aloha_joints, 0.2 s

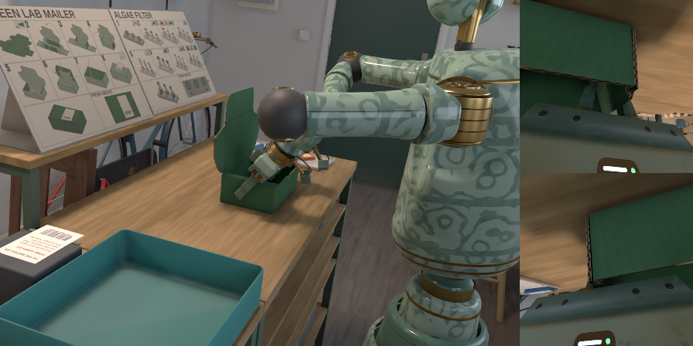R joints 101 26 -117 118 66 -86 133, 500 -91 866, 57 1 -82, 0 100 1, 9. L joints 96 32 -109 119 68 -92 125, 507 112 880, 57 2 -82, 1 100 3, 32. Torso joints 288. Base. Camera 128 1212 1321, 28 -90 -32, -94 -33 11
[1.672, 0.553, -1.904, 2.070, 1.194, -1.603, 2.177, 0.29, 1.756, 0.452, -2.047, 2.052, 1.149, -1.492, 2.314, 0.08, 0.288, 0.000, 0.000, 0.000]

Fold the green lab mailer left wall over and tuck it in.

[1.670, 0.573, -1.909, 2.073, 1.180, -1.599, 2.165, 0.20, 1.746, 0.455, -2.052, 2.049, 1.132, -1.488, 2.318, 0.06, 0.288, 0.000, 0.000, 0.000]
